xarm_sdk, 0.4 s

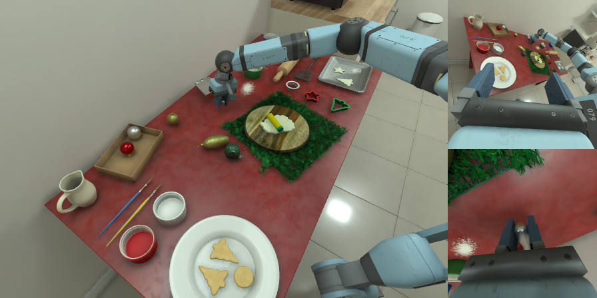R 494 -812 52, 10 0 -99, 94 32 10, 22. L 564 47 423, 16 -95 -27, -89 -26 38, 94. Camera 629 -70 657, -12 -63 -77, -98 19 0
right.set_servo_cartesian([493.7, -811.8, 52.1, 174.3, 1.7, 108.4])
right.set_gripper_position(197)
left.set_servo_cartesian([563.5, 47.4, 423.5, 125.4, -62.0, -22.6])
left.set_gripper_position(850)

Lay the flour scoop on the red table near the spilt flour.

right.set_servo_cartesian([489.7, -816.5, 21.3, 174.0, 2.9, 108.3])
right.set_gripper_position(3)
left.set_servo_cartesian([563.7, 47.4, 423.4, 125.4, -62.0, -22.6])
